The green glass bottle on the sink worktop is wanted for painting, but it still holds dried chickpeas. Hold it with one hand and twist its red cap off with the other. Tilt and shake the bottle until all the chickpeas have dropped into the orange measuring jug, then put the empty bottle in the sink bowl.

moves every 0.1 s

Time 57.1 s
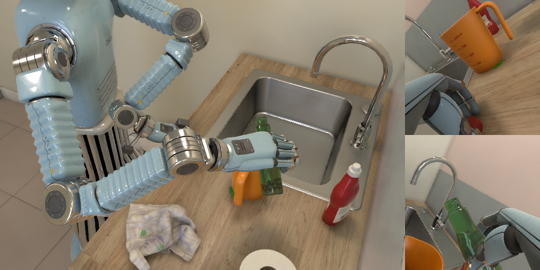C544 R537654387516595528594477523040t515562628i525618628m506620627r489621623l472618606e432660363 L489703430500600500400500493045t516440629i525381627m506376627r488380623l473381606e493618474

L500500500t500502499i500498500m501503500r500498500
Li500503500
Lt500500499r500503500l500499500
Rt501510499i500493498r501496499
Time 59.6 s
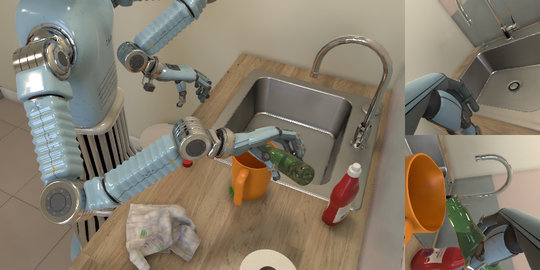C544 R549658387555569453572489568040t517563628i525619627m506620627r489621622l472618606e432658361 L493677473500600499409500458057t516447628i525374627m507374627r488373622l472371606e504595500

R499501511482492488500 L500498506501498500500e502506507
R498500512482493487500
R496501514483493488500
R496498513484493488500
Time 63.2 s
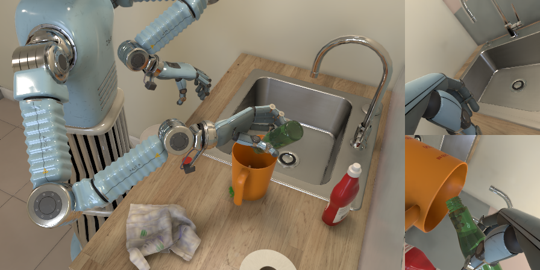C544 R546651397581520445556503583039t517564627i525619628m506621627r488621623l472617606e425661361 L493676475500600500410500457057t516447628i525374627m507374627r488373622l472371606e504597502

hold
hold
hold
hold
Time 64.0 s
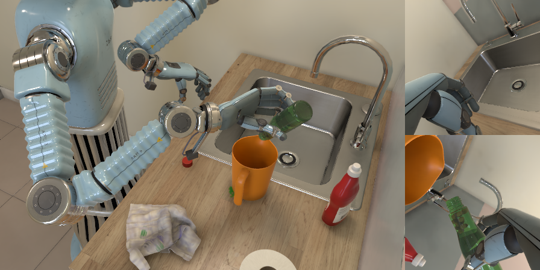C544 R548633395582519446555505584039t517564627i525619628m506621627r488621623l472617606e431648355 L493676475500600500410500457057t516447628i525374627m507374627r488373622l472371606e504597502

R493586508499500499500e470552526
R496522504498500497500e489518507
R501423498496498496500e522459480
R499478503e505489494
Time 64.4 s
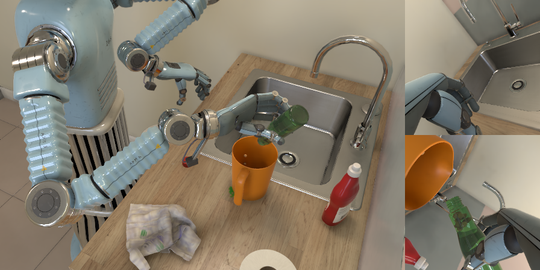C544 R547635396583514446554506584039t517564627i525619628m506621627r488621623l472617606e430651356 L493676474500600500410500457057t516447628i525374627m507374627r488373622l472371606e504597502

R493575509498500500500
R496520504497500497500
R500423499495498495500e520459480
R498477504496498497500e503489494
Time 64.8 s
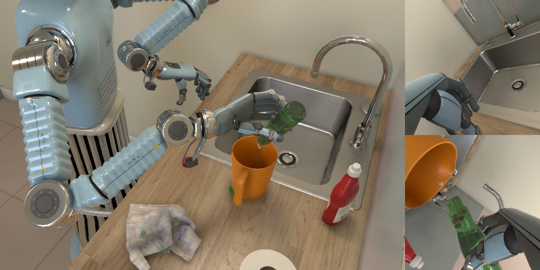C544 R547634397584508447553508585039t517564627i525619628m506621627r488621623l472617606e428651356 L493676474500600500410500457057t516447628i525374627m507374627r488373622l472371606e504596502

R493574509498499499500e472542522
R495520504497499496500e489516507
R498420501494498494500e520459478
R496457505495498496500e510478488
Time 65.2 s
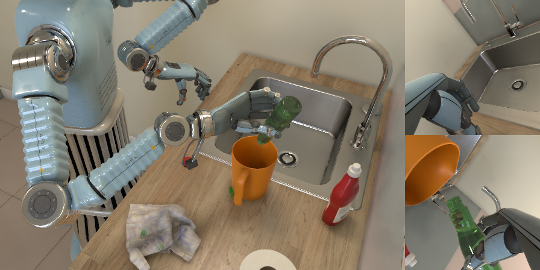C544 R545639399585501448552509585039t517564627i525619628m506621627r488621623l472617606e427652356 L493676474500600500410500457057t516447628i525374627m507374627r488373622l472371606e504597502

R493551509e480531516
R495563505
R497524501
R499503501
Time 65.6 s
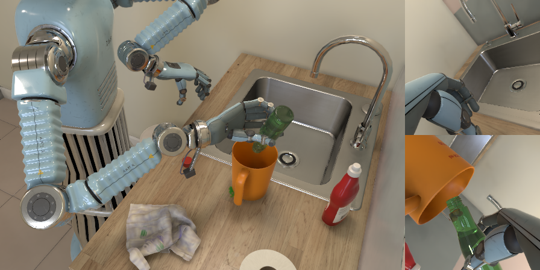C544 R543648401586497449551510585039t517564627i525619628m506621627r488621623l472617606e421661361 L493676474500600500410500457057t516447628i525374627m507374627r488373622l472371606e504597502

hold
hold
hold
hold
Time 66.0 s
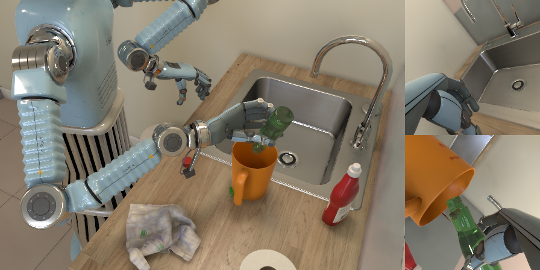C544 R543648401586498449551511585039t517564627i525619628m506621627r488621623l472617606e421661361 L493676475500600500410500457057t516447628i525374627m507374627r488373622l472371606e504597502

hold
hold
hold
hold
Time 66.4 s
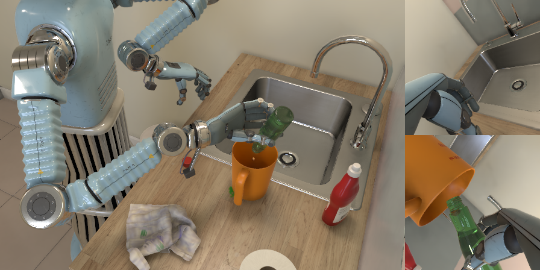C544 R543648401586498449551511585039t517564627i525619628m506621627r488621623l472617606e421661361 L493676475500600500410500457057t516447628i525374627m507374627r488373622l472371606e504597502

hold
hold
hold
hold
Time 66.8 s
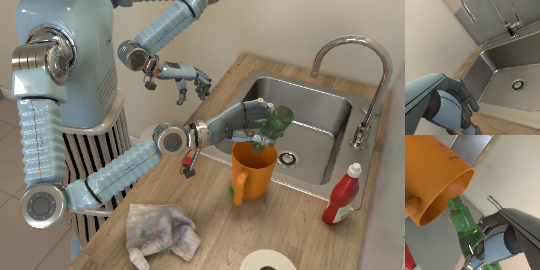C544 R543648401586498449551511585039t517564627i525619628m506621627r488621623l472617606e421661361 L493676475500600500410500457057t516447628i525374627m507374627r488373622l472371606e504597502

hold
R502447498496499499500
R502415497493498498500
R498497502495498499500e499494496
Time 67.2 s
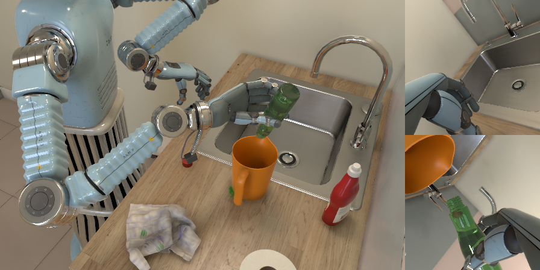C544 R544629401587494450550515585039t517564627i525619628m506621627r488621623l472617606e427648354 L493676475500600500410500457057t516447628i525374627m507374627r488373622l472371606e504597502

R495587505498499499500
R495523504496499496500
R496421503494498494500e519459480
R495459506496498496500
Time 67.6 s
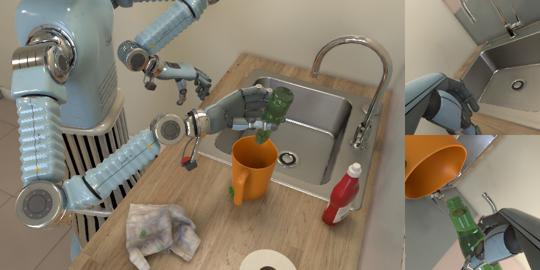C544 R543630402587486453549517585039t517564627i525619628m506621627r488621623l472617606e425650355 L493676474500600500410500457057t516447628i525374627m507374627r488373622l472371606e504597502

R495552507
R496564503
R497525501
R499503501
